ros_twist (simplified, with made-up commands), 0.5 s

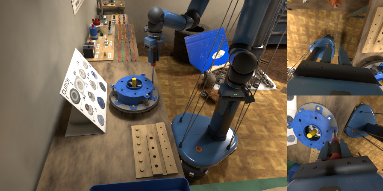R 475 113 259, 0 0 -100, -84 -55 0, 33. L 222 472 202, 1 2 -100, 99 -14 1, 24. Base. Camera 625 1011 742, -9 -78 -63, -99 10 1

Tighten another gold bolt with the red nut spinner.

right_twist: {linear: {x: 0.001, y: 0.000, z: -0.018}, angular: {x: 0.00, y: 0.00, z: -0.02}}
right_gripper: {position: 0.024}
left_twist: {linear: {x: 0.000, y: 0.000, z: 0.000}, angular: {x: 0.00, y: 0.00, z: 0.00}}
left_gripper: {position: 0.024}
cmd_vel: {linear: {x: 0.000, y: 0.000}, angular: {z: 0.000}}
